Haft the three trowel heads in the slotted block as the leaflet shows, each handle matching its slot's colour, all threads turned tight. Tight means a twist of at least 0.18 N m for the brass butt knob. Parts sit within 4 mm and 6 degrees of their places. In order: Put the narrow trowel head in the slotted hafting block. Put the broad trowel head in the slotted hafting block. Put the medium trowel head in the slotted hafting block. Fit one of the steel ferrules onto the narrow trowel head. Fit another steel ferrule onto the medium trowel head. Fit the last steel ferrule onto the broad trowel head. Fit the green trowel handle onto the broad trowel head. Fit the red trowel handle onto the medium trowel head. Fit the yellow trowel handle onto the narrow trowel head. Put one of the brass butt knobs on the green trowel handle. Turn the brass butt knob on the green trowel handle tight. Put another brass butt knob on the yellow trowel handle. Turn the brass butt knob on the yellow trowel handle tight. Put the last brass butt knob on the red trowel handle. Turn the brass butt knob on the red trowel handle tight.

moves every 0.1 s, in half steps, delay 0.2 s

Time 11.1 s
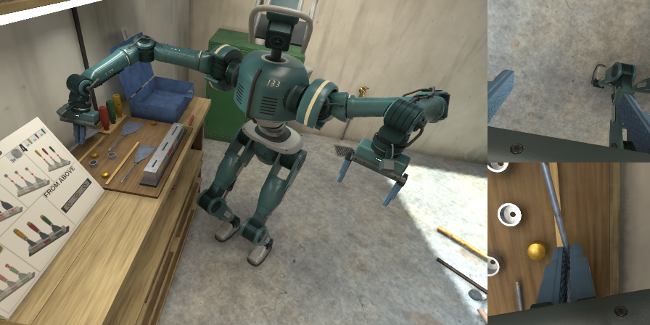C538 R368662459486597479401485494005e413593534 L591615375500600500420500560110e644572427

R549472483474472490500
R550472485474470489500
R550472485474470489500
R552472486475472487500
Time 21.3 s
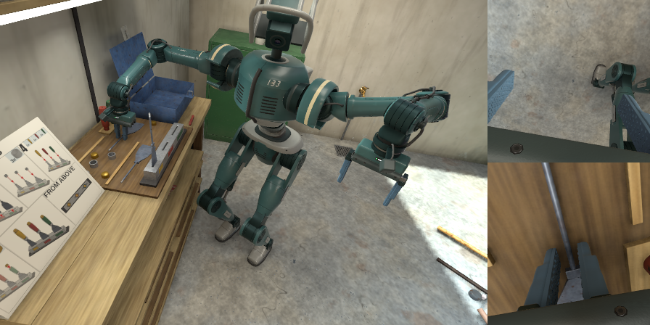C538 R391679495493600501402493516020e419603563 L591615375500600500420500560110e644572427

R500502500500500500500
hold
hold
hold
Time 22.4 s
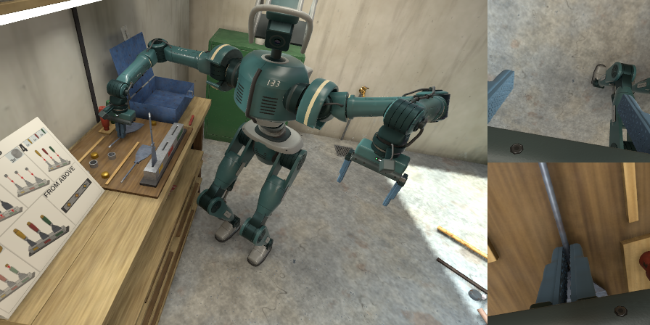C538 R391675495493600501401493515006e419602564 L591615375500600500420500560110e644572427

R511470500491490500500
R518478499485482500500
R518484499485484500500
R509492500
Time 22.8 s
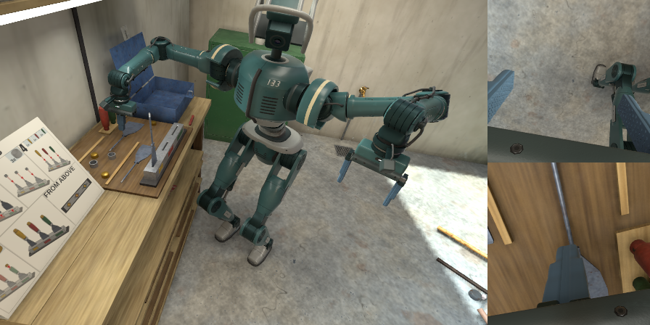C538 R393667495493600496401493511000e421601568 L591615375500600500420500560110e644572427

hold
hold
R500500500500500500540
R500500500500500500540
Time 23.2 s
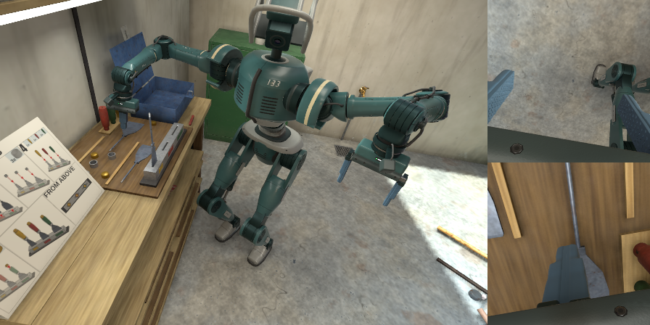C538 R395665495493599490400494506000e423601572 L591615375500600500420500560110e644572427

R500500500500500500540
R500500500500500500540
R500500500500500500540
hold
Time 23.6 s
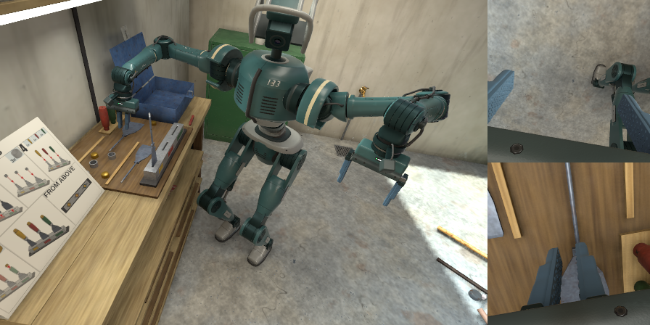C538 R395665495493599490400494506025e423601571 L591615375500600500420500560110e644572427

hold
hold
hold
hold
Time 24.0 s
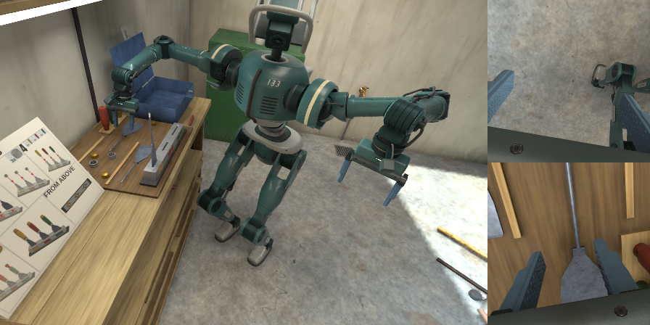C538 R395665495493599490400494506056e423601572 L591615375500600500420500560110e644572427

R500498500
R500490500502502501500
R496480500506506501500
R492472499512510499500
R489476500513512499500
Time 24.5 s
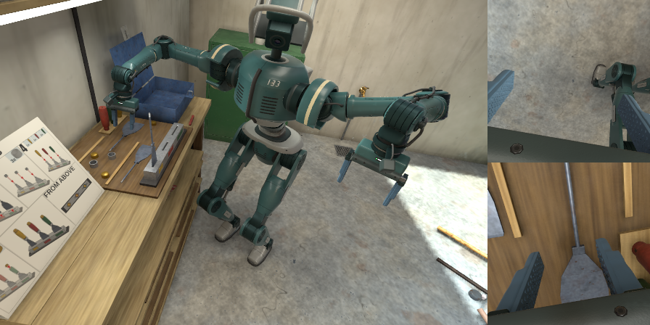C538 R395663495492599492401493507056e423601571 L591615375500600500420500560110e644572427

R489492500512510499500
R491510500507506499500
R496524500504504500500
R497526501
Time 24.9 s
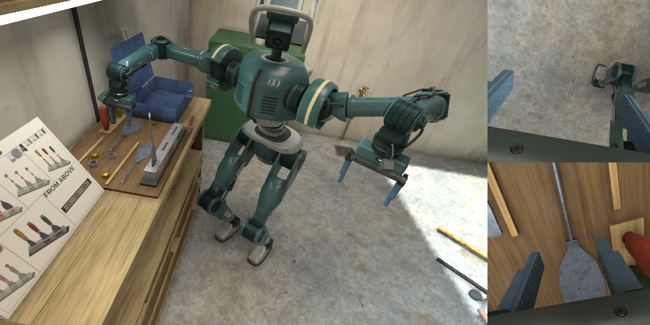C538 R393661495493600500401493513056e421600567 L591615375500600500420500560110e644572427

hold
R500504500
hold
hold
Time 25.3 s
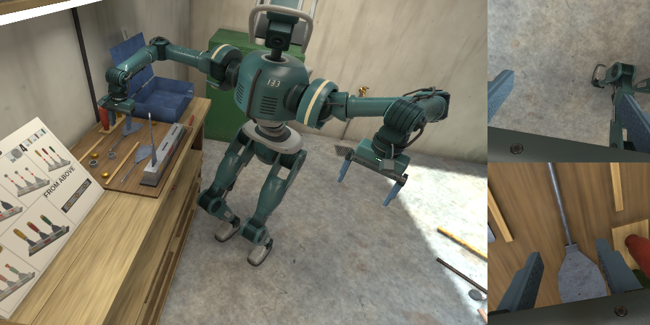C538 R393664495493600501401493514056e420601566 L591615375500600500420500560110e644572427

R498516499500500500464
R498534499
R497554501500498500500
R497564501
R497556501
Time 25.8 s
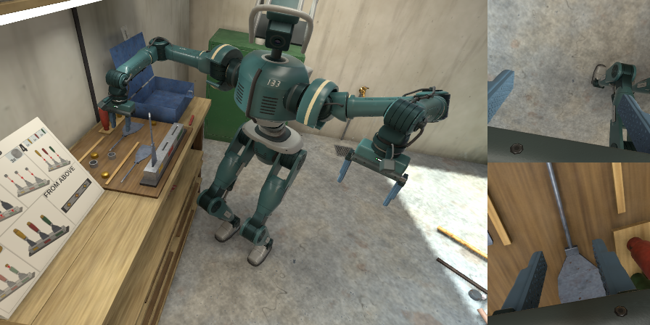C538 R392669495493600501401493514041e420602565 L591615375500600500420500560110e644572427

R497538501
R498518499
hold
hold
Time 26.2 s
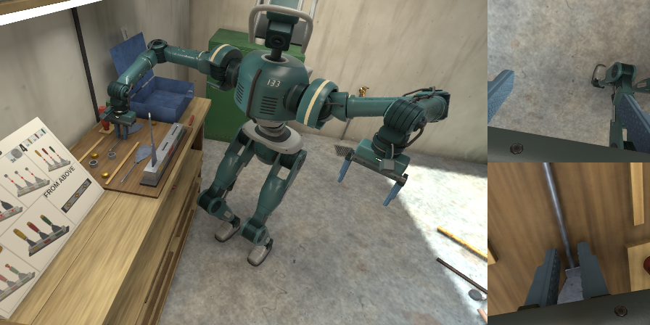C538 R392679495493600501401493514020e419603563 L591615375500600500420500560110e644572427

hold
R500506500500500500480
hold
hold
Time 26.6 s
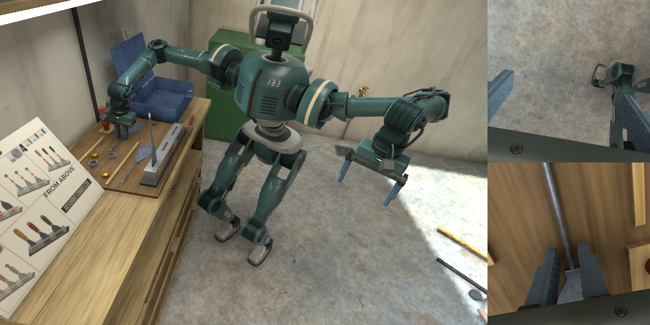C538 R392679495493600501401493514019e419603563 L591615375500600500420500560110e644572427

R496504500
R496504500
hold
hold
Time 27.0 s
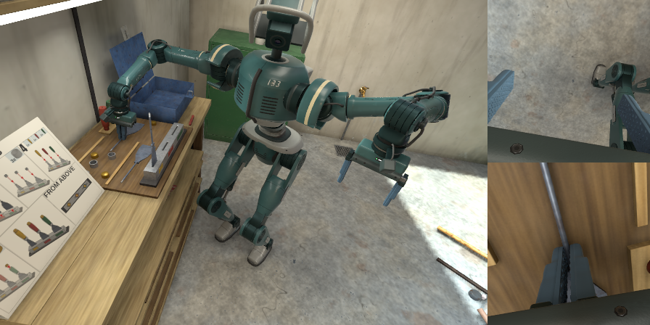C538 R392679495493600501401493514006e419603563 L591615375500600500420500560110e644572427

hold
R497498501496500500500
R497490501490500502500
R499474502480500504500
R501460503472500505500
R501454507465500504500
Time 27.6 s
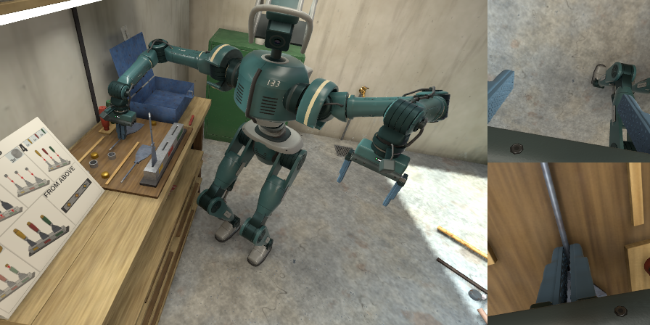C538 R392678495492600496401493514006e420603565 L591615375500600500420500560110e644572427

R502452510463500505500
R502452514461500504500
R503454517461498504500
R504456520461498504500e559498564
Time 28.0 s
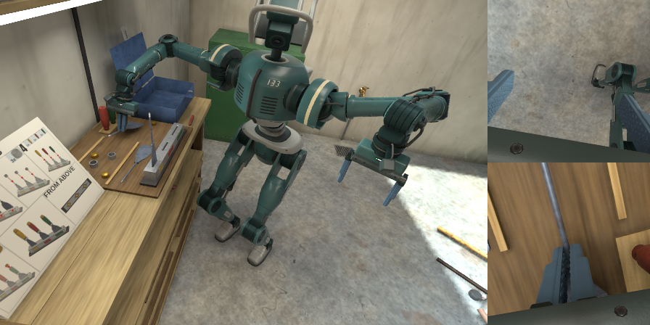C538 R392668497488595471402493516006e428600578 L591615375500600500420500560110e644572427

R505458522463500505500e563504559
R506460527461500504500e567508556
R505462528461498504500e568510548
R506464531461498504500e570522544
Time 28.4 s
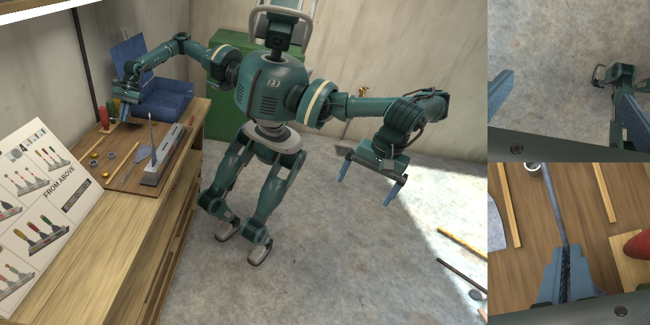C538 R393658502484580443402494518006e444600594 L591615375500600500420500560110e644572427

R506466531463500503500
R509468524470498504500
R516470514474494504500
R537466497480482504500
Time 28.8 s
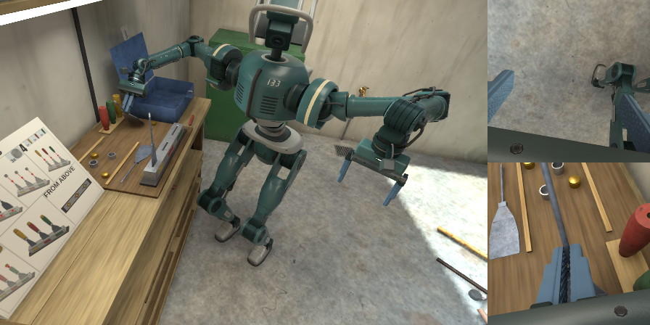C538 R394651508482562424402495519006e458605602 L591615375500600500420500560110e644572427

R557460480483472503500
R572456467485466504500
R576456462488462503500e500526496
R576458462490460502500
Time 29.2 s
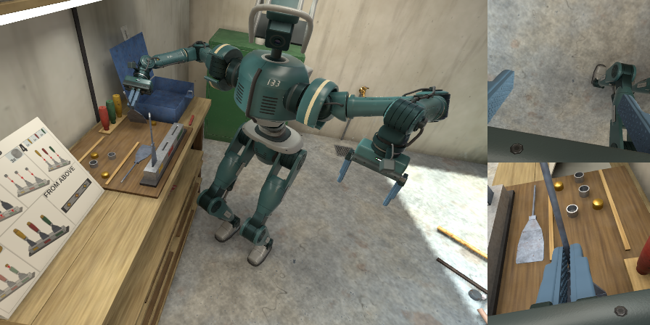C538 R402644506492552415400495506006e462610603 L591615375500600500420500560110e644572427

R577460460490460502500
R575464465491462500500
R573466474489462500500
R567468482490460498500
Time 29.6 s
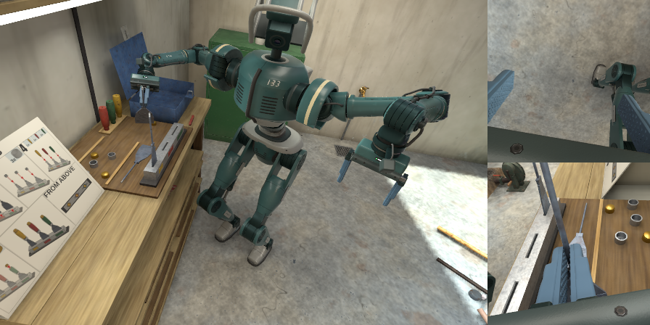C538 R420635496518544412403492476006e460614602 L591615375500600500420500560110e644572427

R561472492493460497500e473508486
R550478505496460494500e472506485
R543484517497460492500
R534488517495462491500
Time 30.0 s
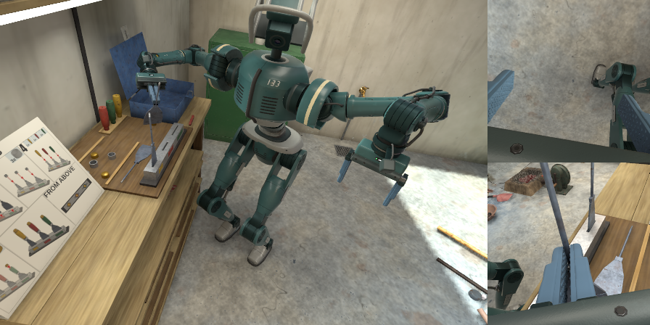C538 R433629494544539419414492450006e455615599 L591615375500600500420500560110e644572427

R528490515493462490500
R523490512492462488500
R519490511493464486500
R517490512491464485500
